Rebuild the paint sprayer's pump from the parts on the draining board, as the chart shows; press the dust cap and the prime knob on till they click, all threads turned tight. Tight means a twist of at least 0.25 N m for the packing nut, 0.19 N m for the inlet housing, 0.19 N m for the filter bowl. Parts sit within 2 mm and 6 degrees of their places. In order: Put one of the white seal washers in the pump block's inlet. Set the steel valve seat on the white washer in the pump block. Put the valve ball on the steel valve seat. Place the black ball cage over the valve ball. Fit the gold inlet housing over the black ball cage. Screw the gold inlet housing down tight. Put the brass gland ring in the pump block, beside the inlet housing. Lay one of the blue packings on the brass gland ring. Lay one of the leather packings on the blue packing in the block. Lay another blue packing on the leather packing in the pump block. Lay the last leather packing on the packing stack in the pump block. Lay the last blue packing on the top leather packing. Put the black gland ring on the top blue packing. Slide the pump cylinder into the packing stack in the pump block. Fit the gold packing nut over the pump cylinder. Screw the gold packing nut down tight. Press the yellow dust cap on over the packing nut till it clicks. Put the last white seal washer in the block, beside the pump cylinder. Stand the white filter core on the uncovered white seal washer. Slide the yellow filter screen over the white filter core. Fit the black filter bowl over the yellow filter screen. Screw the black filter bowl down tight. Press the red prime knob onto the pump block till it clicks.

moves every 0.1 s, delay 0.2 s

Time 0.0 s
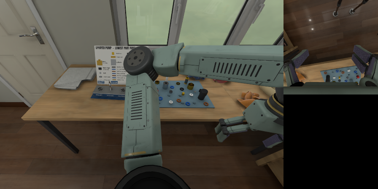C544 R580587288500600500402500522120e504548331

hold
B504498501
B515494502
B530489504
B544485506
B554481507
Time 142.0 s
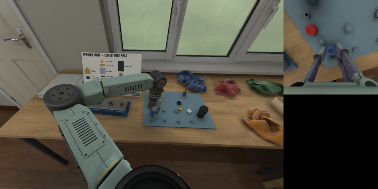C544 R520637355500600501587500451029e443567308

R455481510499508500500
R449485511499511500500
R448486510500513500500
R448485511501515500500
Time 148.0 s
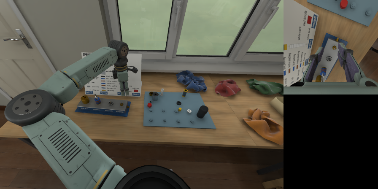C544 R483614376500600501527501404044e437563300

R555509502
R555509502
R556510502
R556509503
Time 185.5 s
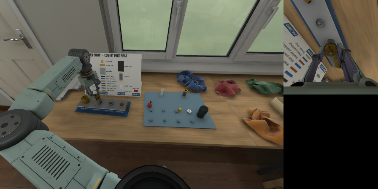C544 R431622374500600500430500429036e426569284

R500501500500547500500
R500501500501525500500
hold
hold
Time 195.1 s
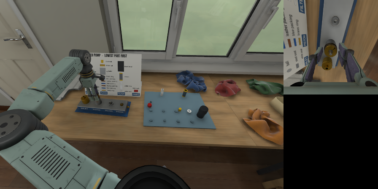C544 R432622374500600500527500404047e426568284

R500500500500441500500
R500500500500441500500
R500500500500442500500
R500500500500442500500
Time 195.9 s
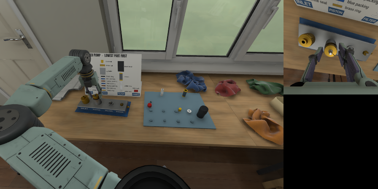C544 R432622374500600500594500534047e427563283

R500500500500441500500
R500500500500442500500
R500500500500442500500e501496499
R500500500500441500500
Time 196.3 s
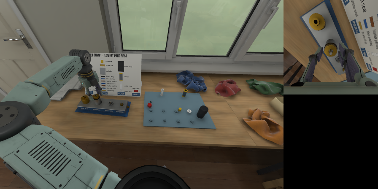C544 R432622374500600500538500593047e428559283

R500500500500441500500
R500499500500441500500
R500500500500441500500
R500500500500442500500
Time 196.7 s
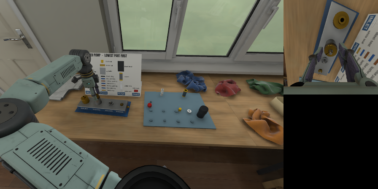C544 R431622373500600500456500590047e429557283

R500500500500454500500
R500500500500477500500
R500500500
hold
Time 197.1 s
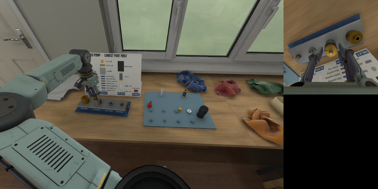C544 R432622373500600500408500540047e430554284

R500500500500500500478
hold
R500500500
hold
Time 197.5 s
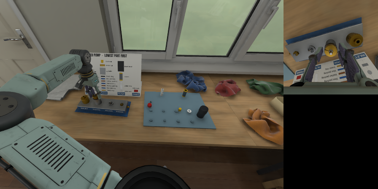C544 R432622374500600500407500538043e430553284

hold
hold
R500500500500513499500
R500500500500535499500
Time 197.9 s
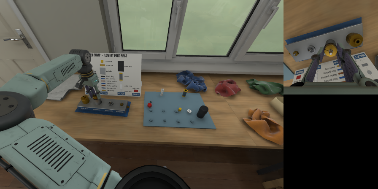C544 R432622374499600500407500538036e430553284

R500500500500551500500
R500500500500558500500
R500500500500558500500
R500500500500558500500
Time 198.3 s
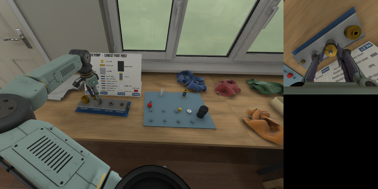C544 R432622374500600500438500579036e429556283

R500500500500559500500
R500500500500558500500
R500500500500558500500
R500500500500558500500
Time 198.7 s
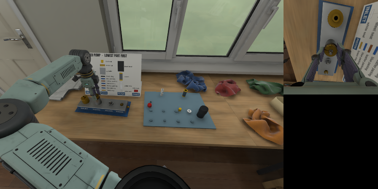C544 R432622373500600500517500598036e428560283

R500500500500557500500
R500500500500559500500
R500500500500558500500
R500500500500558500500
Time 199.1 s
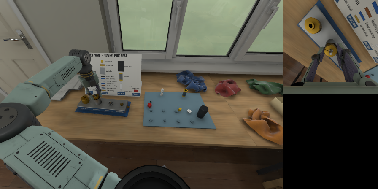C544 R432622373500600500584500554036e427563283

R500500500500558500500
R501500500500559500500
R501500500500558500500
R501500500500559500500
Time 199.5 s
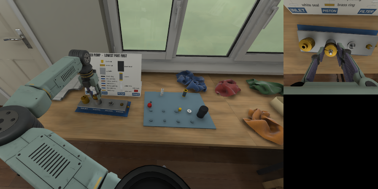C544 R431622373500600500599500484036e426565283

R501500500500559500500
R501500500500559500500
R501500500500559500500
R501500500500559500500
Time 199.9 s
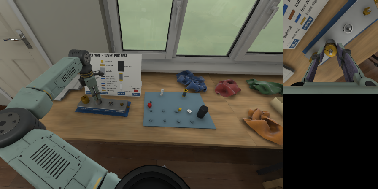C544 R431622373500600500547500412036e426567283

R501500500500559500500
R501500500500559500500
R501500500500560500500
R501500500500558500500
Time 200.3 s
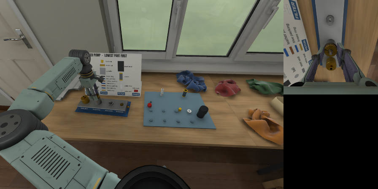C544 R431622374500600500465500406036e426569284

R501500500500559500500
R501500500500559500500
R501500500500545500500
R501500500500524500500
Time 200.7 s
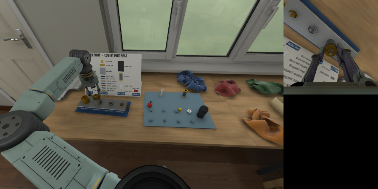C544 R431623374500600500407500462036e426570284

hold
hold
hold
R501500499500500500511
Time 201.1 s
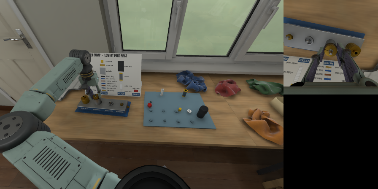C544 R432623374500600500400500493036e426571284

hold
R500500500
hold
R499500500500487500500
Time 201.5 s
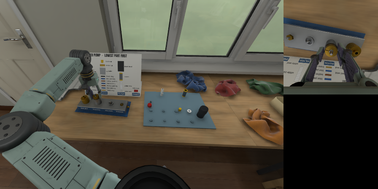C544 R432623373500600500400500494046e426571284

R500500500500465500500
R500499500500448500500e500501500
R500500500500443500500
R500500500500442500500
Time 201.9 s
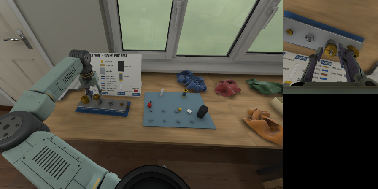C544 R432623374500600500407500463047e426570284

R500500500500442500500
R500500500500441500500
R500500500500441500500
R500500500500441500500
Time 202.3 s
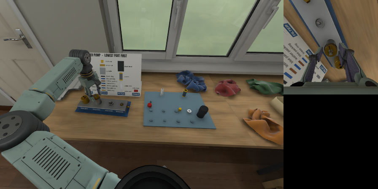C544 R432622374500600500464500407047e426569284

R500500500500441500500
R500500500500441500500
R500500500500441500500
R500500500500442500500
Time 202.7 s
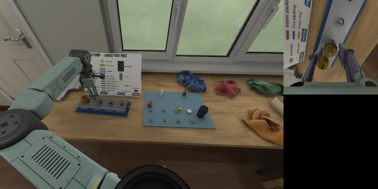C544 R432622374500600500545500411047e426567284

R500500500500443500500
R500500500500441500500
R500499500500441500500
R500500500500441500500
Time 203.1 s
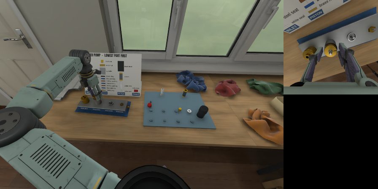C544 R432622374500600500596500473047e426565283

R500500500500442500500
R500500500500442500500
R500499500500443500500
R500500500500442500500
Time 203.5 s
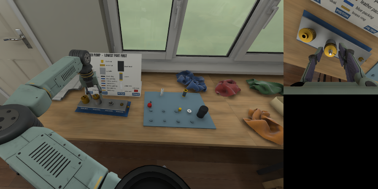C544 R432622374500600500584500554047e427562283

R500500500500441500500e501495500
R500500500500442500500
R500500500500441500500
R500500500500441500500
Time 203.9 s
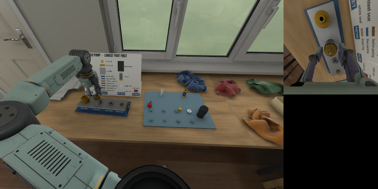C544 R432622374500600500518500598047e427560283

R500500500500441500500
R500500500500442500500
R500500500500441500500
R500500500500455500500
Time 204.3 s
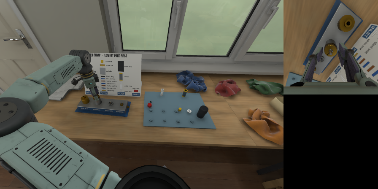C544 R432623374500600500439500579047e429556283

R500500500500477499500
hold
R500499500500499500500
R500499500500500500478
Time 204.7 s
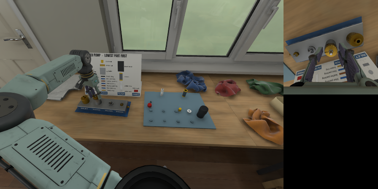C544 R432623374500600500407500538047e429554283

R500500500
hold
hold
hold
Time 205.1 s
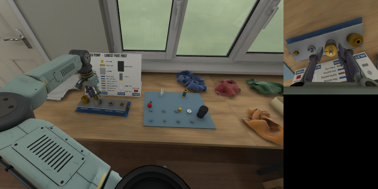C544 R432623374500600500407500538039e429554283

hold
hold
hold
R500500500500512500500
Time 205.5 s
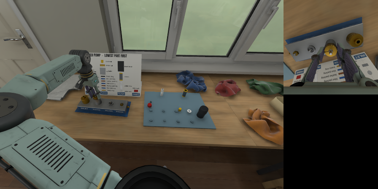C544 R432623374500600500407500538036e429554283

R500500500500532500500
R500500500500548500500
R500500500500554500500
R500500500500554500500
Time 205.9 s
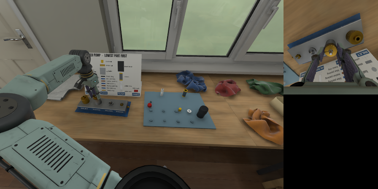C544 R432623374500600500422500563036e429556283

R500500500500554500500
R500500500501554500500e496511499
R500500500501554500500
R500500500500555500500
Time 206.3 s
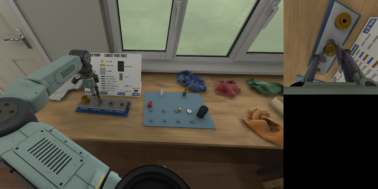C544 R432623373500600500488500599036e428559283

R500500500500555500500
R501500500500554500500
R501500500500554500500
R501500500500554500500
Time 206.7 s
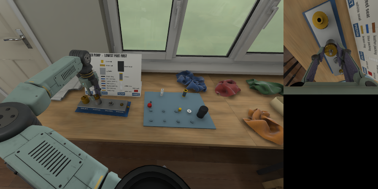C544 R431623373500600500561500579036e427563283

R500500500500555500500
R500500500500555499500
R501500500500555499500
R501500500500554500500
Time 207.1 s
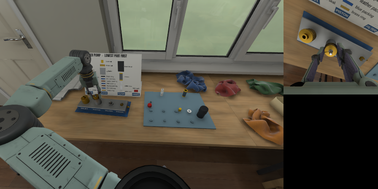C544 R431623373500600500599500514036e426565283

R501500500500554500500
R501500500500554500500
R501500500500555500500
R501500500500555500500
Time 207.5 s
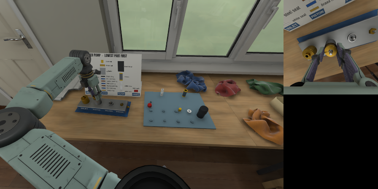C544 R432623373500600500581500441036e426567283

R501500500500555500500
R501500500500555500500
R501500500500555500500
R501500500500555500500
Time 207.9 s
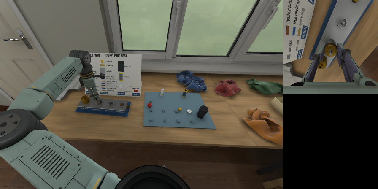C544 R432623374500600500516500401036e426569283

R501500500500555500500
R500500500500555500500
R500500500500556500500
R500500500499544500500
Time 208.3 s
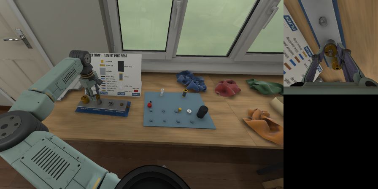C544 R432623373500600500443500418037e425570283

R500500500499523500500
hold
R501500500500502500500
hold
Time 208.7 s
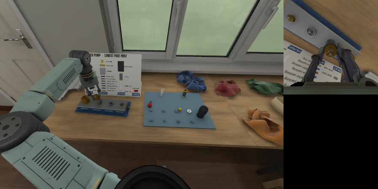C544 R431623374500600500411500455036e426570284

hold
R500500500500501500510
hold
R500500500500500500500
hold
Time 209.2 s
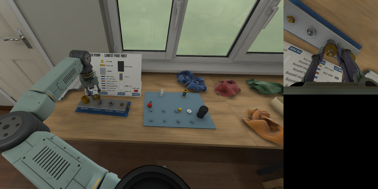C544 R432623374500600500410500455039e426571284

hold
hold
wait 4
R500500500500488500500
R500500500500467500500
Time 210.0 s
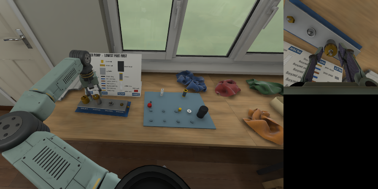C544 R432623374500600500411500455046e426571284

R500500500500450500500e500501500
R500500500500445500500
R500500500500455500500
R500500500500476500500
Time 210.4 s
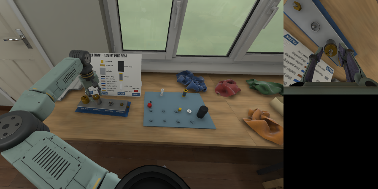C544 R432623374500600500442500418046e426570284

hold
hold
R500500500500501500479
hold
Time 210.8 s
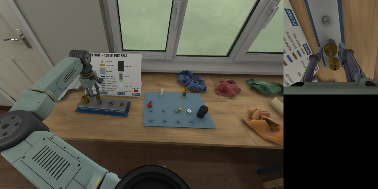C544 R432623374500600500470500404046e426570284

R500500500500500500500
hold
hold
hold
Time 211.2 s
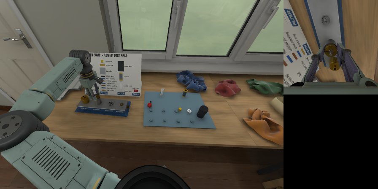C544 R432623374500600500470500405036e426570284

R500500500500512500500
R500500500500533500500
R500500500500549500500
R500500500500554500500
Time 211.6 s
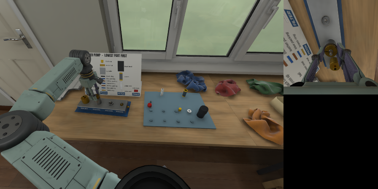C544 R432623374500600500460500409036e426570284

R501500499501545500500
R500500500500524500500
hold
hold
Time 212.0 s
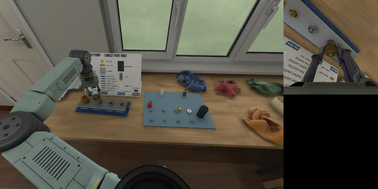C544 R432623373500600500413500451037e426571284

hold
hold
R500500501501501500510
R500500501501501500509
hold
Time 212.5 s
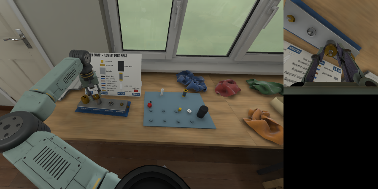C544 R432623373500600500412500453037e426571284

hold
hold
hold
hold
hold
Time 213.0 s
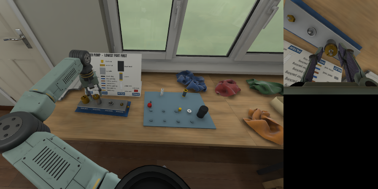C544 R432623374500600500411500453046e426571284

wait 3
R500498500
R500490500
R501481500
R503470500
R509465499500499500500
R527476498500494500500
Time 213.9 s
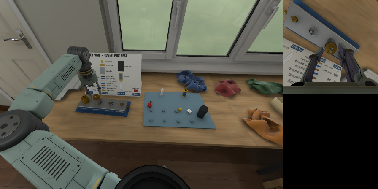C544 R432616374500600500412500453046e426567284

R547493497499487500484
R557505496499484500500
R557508496500483500500
R557509495500482499500
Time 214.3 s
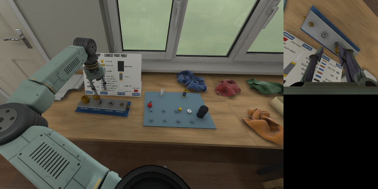C544 R448610372499600500419499441040e428563286

R560510496500481499500
R558510496500482499500
R559509496500481499500
R558509495499480499500
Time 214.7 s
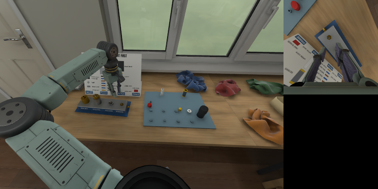C544 R472614371500600500437500422030e431563291

R558509496500480500500
R559509496500480500500
R557508496500480499500
R558509496500479499500
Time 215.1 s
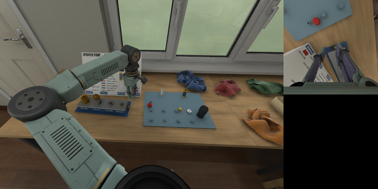C544 R496618369499600500461500408030e438561300

R558509496500479499500
R558508496500480499500
R557508496500481500500
R557508496500481500500
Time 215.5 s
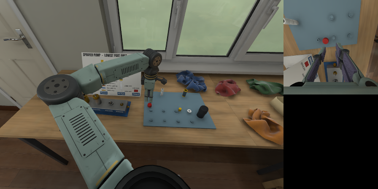C544 R520622368500600500490500401030e449560312

R559509495500481499500
R558509496501482499500
R557509496501483500500
R557510496500483500500
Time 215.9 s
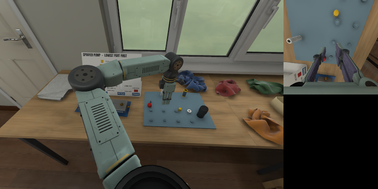C544 R544625366500600500516500401030e465559323

R551512496500484499500
R535516497500490499500
R517518499
R505512500
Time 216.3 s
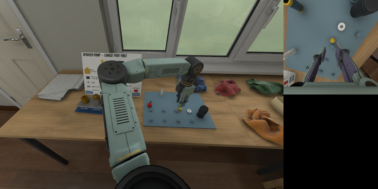C544 R564630364499600499536500407030e481560331

hold
R499500500
hold
hold
